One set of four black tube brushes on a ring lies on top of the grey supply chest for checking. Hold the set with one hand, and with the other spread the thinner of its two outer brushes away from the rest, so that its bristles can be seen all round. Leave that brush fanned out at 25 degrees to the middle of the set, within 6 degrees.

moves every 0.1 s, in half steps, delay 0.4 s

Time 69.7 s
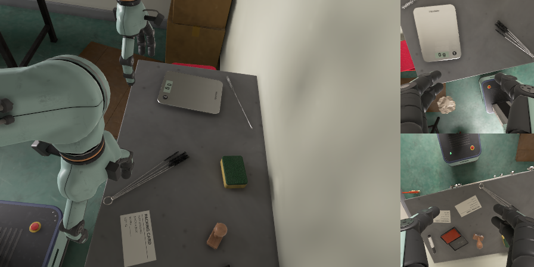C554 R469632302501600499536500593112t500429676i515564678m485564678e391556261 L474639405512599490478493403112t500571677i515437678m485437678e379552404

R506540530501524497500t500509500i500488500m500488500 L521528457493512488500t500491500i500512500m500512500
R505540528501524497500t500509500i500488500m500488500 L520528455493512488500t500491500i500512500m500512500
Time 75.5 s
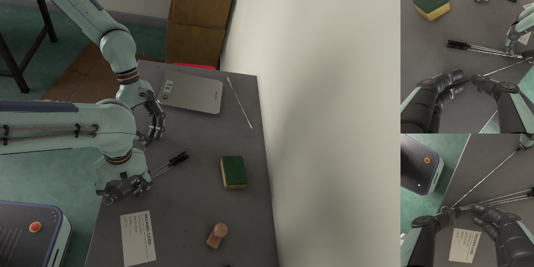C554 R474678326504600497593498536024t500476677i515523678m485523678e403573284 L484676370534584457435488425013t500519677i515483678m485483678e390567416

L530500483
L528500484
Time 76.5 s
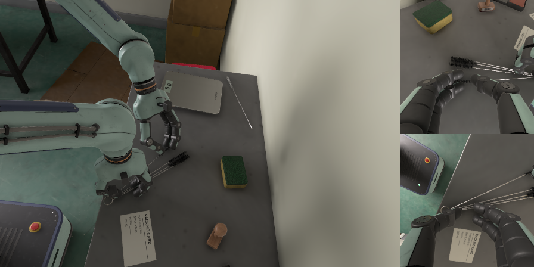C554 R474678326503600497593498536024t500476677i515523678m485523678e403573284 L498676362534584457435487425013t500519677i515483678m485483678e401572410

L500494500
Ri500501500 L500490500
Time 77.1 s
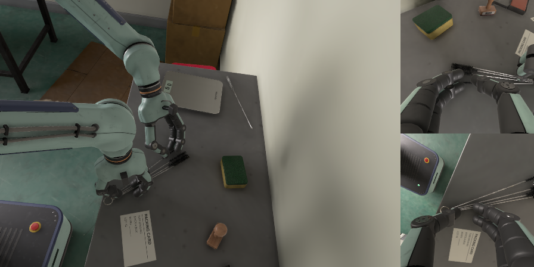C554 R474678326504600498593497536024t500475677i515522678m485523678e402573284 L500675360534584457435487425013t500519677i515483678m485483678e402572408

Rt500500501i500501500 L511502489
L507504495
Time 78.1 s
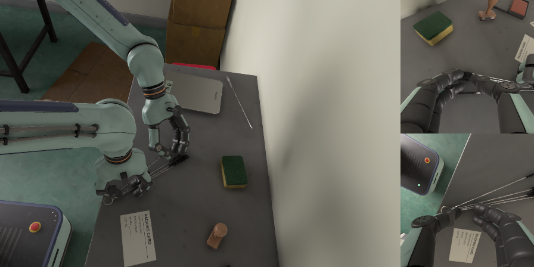C554 R474678326503600497593498536024t500476677i515523678m485523678e403573284 L503674357534584457435488425013t500519677i515483678m485483678e404573406

Rt500499501 L499510503
L498504505
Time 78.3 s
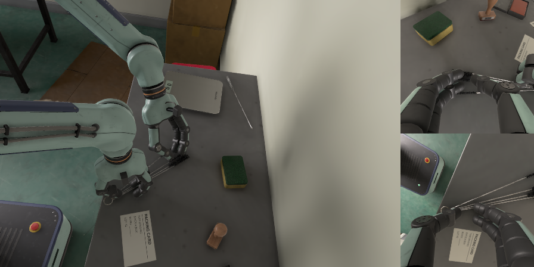C554 R474678326503600497593498536024t500476676i515523678m485523678e403573284 L503674357534584457435488425013t500519677i515483678m485483678e404573406

L492500508
L485500515
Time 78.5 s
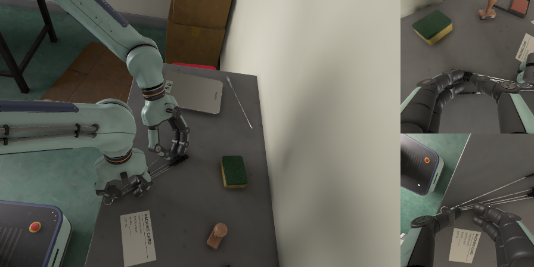C554 R474678326504600497593498536024t500476676i515523678m485523678e403573284 L503675357534584458435488425013t500519677i515483678m485483678e404573405

L478502520
L474502522
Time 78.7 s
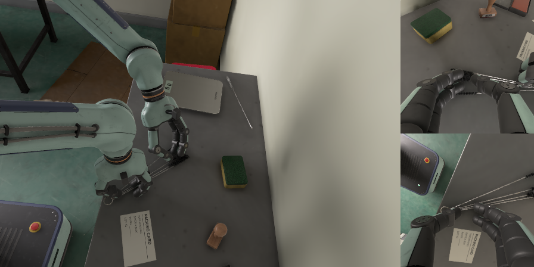C554 R474678326504600497593498536024t500476676i515523678m485523678e403573284 L502676357534584458435488425013t500519677i515483678m485483678e404573406

Ri500500501 L475500519
L477500518
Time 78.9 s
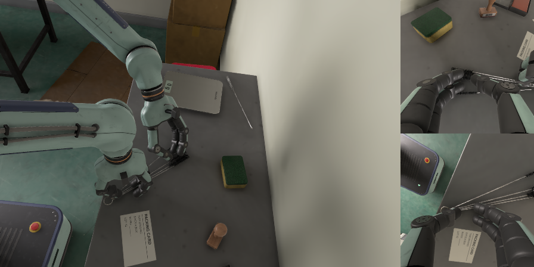C554 R474678326503600497593498536024t500476676i515523678m485523678e403573284 L501676358534584458435488425013t500519677i515483678m485483678e403572407

L478500516
L482500514
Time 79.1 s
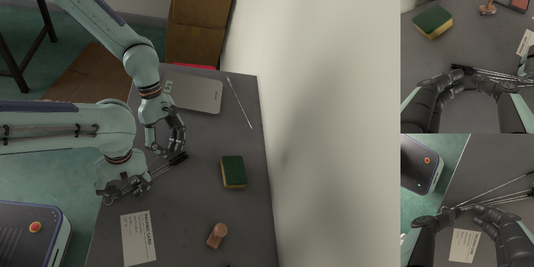C554 R474678326503600497593498536024t500476676i515523678m485523678e403573284 L499676360534584458435488425013t500519677i515483678m485483678e401571409

L485500511
L490502507
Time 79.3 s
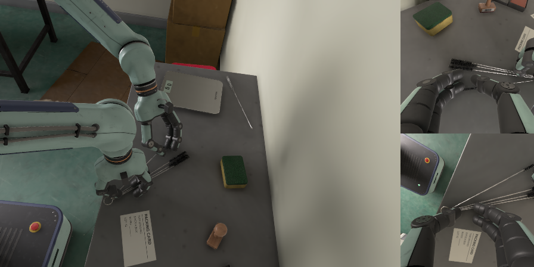C554 R474678326504600497593498536024t500476677i515523678m485523678e403573284 L496676362534584458436489424013t500519677i515483678m485483678e399570410

R500504500 L495500504
R500496500 L501496502
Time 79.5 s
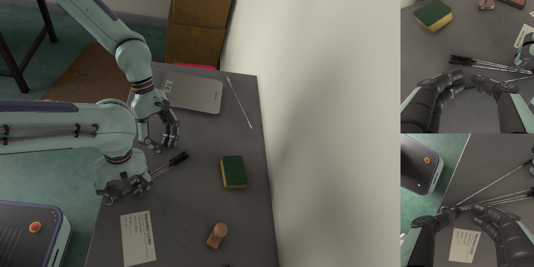C554 R474678326504600498593497536024t500476677i515522678m485523678e403573284 L493676364534584458435489425013t500519677i515483678m485483678e397569411

R500484500i500501500 L504488498
R500472500 L503476497
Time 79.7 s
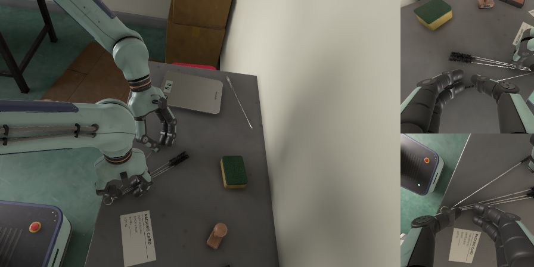C554 R474678326504600498593497536024t500476677i515522678m485523678e403573284 L492676365534584458435488425013t500519677i515483678m485483678e396569412

R499472498t500501500 L501474497
R499486498
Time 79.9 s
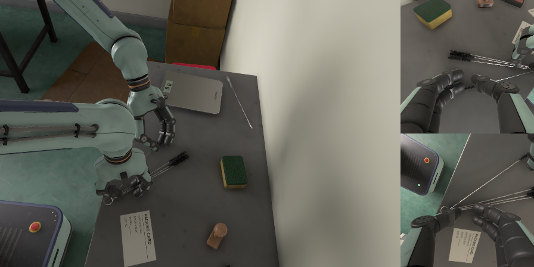C554 R474677326504600497593498536024t500476677i515522678m485523678e402573284 L492676365534584458435488425013t500519677i515483678m485483678e396569412

hold
hold
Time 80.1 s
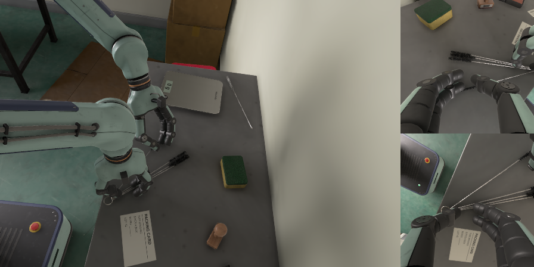C554 R474676326504600497593498536025t500475677i515523679m485523678e402572284 L493675365534584458435488425013t500519677i515483678m485483678e396568411

L500500500
hold
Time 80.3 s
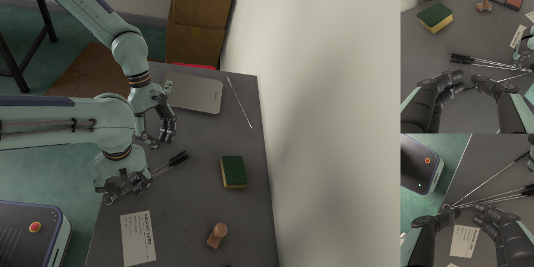C554 R474673326504600497593497536025t500476677i515523678m485523678e401571283 L492672365534584458435488425013t500519677i515483678m485483678e395567411

R500494500t500498500i500502500m500502500 L498494501t500503500i500496500m500496500
R499480498t500494500i500505500m500506500 L496482502t500507500i500493500m500493500
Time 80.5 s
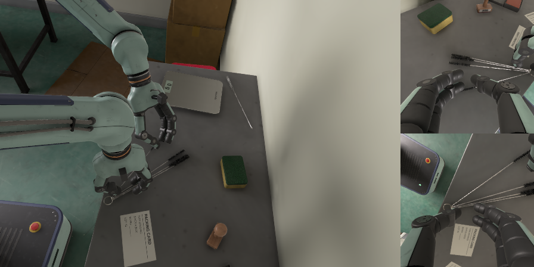C554 R474673326504600497593497536024t500476677i515523678m485523678e401571283 L493672365534584458435488425013t500519677i515483678m485483678e395567411

R497462493t500491500i500508500m500509500 L491462504t500510500i500490500m500490500
R496446486t500489500i500511500m500511500 L482444508t500511500i500489500m500489500
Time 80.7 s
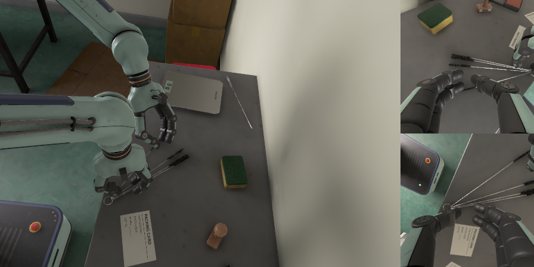C554 R474673326504600497593497536024t500476677i515523678m485523678e401571283 L493672365534584458435488425013t500519677i515483678m485483678e395567411

R496434480t500489500i500512500m500511500 L474434511t500511500i500488500m500488500
R494428476t500489500i500512500m500512500 L468430516t500511500i500488500m500488500
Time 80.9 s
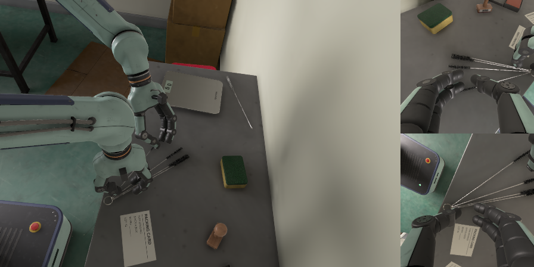C554 R474672326504600497593498536026t500475677i515524678m485523678e401571283 L492671365534584458435488425016t500520677i515482678m485482678e394566411

R494430474t500488500i500512500m500512500 L466430517t500512500i500488500m500488500e446468505
R494436476t500488500i500512500m500512500 L466436517t500512500i500488500m500488500
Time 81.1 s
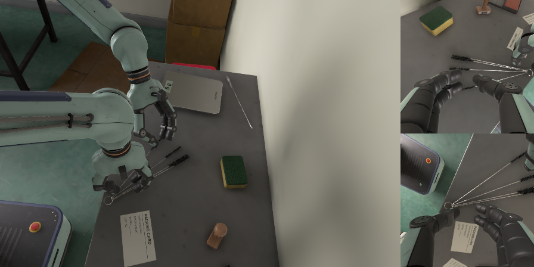C554 R474667325504600497593497536037t500469677i515529678m485529678e399568282 L491667366534584458435488424028t500526677i515476678m485476678e391563411

R495446478t500490500i500510500m500510500 L469448515t500512500i500488500m500488500
R495460483t500494499 L478458509t500510500i500489500m500489500
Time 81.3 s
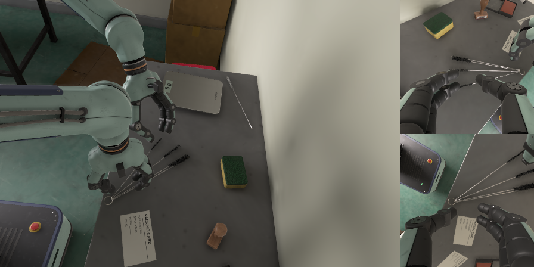C554 R473660323504600498593497536051t500463677i515536679m485536678e397565280 L488660367534584458435489424042t500533677i515469678m485469678e385559410

R497474488 L486472508i500493500m500493500
hold
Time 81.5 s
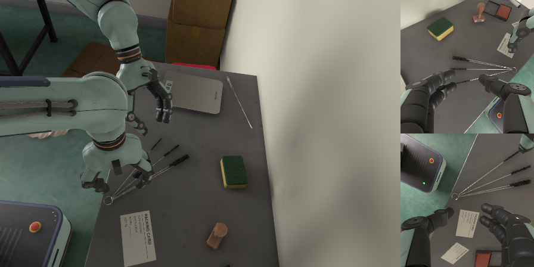C554 R472653320504600498593497536064t500456677i515543679m485543678e395562277 L485652369535584458436489424056t500540677i515462678m485462678e380556411

R500498500
R500500500
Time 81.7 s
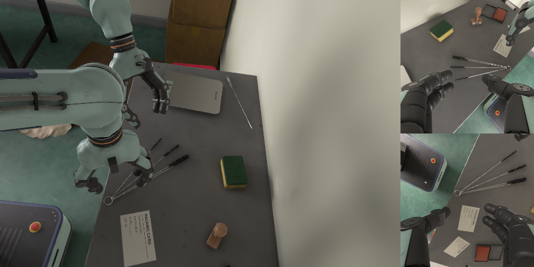C554 R472648318504600498593497536077t500449677i515549679m485549679e393561276 L482647370534584458436489424070t500547677i515455678m485455678e376554411

hold
hold
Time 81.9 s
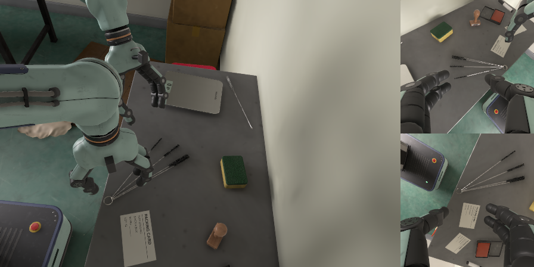C554 R472645317504600498593497536080t500448676i515550678m485550678e393560275 L480644371534584458435489424078t500551677i515450678m485450678e375553411

hold
hold
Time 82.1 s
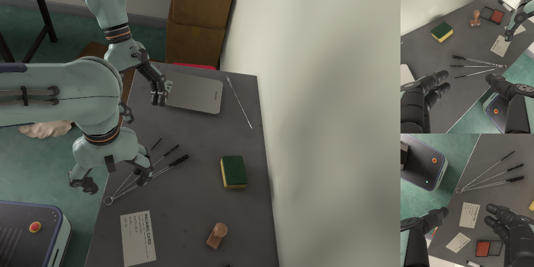C554 R472645317504600497593497536080t500448676i515551678m485550678e393560276 L480645371534584458435488425079t500552677i515450678m485450678e375553411

hold
hold
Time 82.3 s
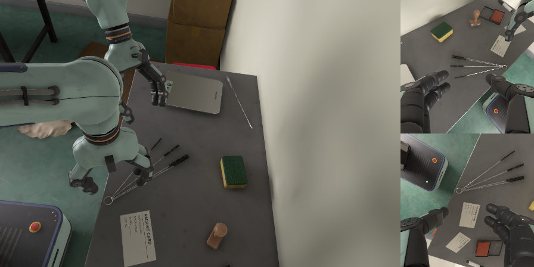C554 R472645317504600497593497536080t500448676i515551678m485551678e393560276 L480645371534584458435488425079t500552677i515450678m485450678e375553411

hold
hold
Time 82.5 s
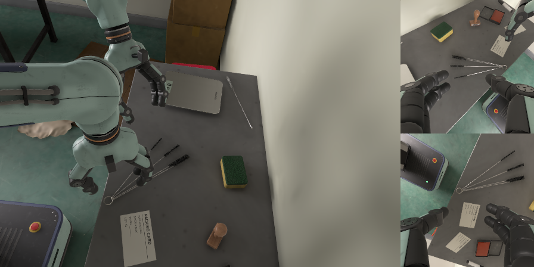C554 R472645317504600497593497536080t500448676i515551678m485551678e393560276 L480645371534584458435488425079t500552677i515450678m485450678e375553411

hold
hold
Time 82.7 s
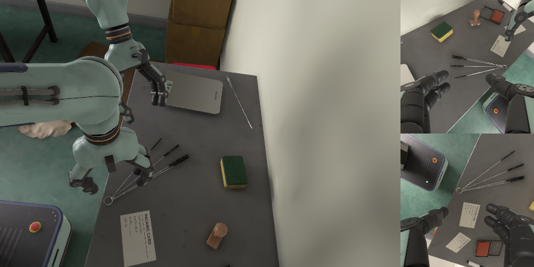C554 R472645317504600497593497536080t500448676i515551678m485551678e393560276 L480645371534584458435488425079t500552677i515450678m485450678e375553411

hold
hold
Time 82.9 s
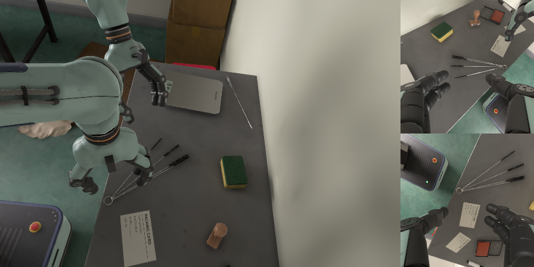C554 R472645317504600497593497536080t500448676i515551678m485551678e393560276 L480645371534584458435488425079t500552677i515450678m485450678e375553411

done
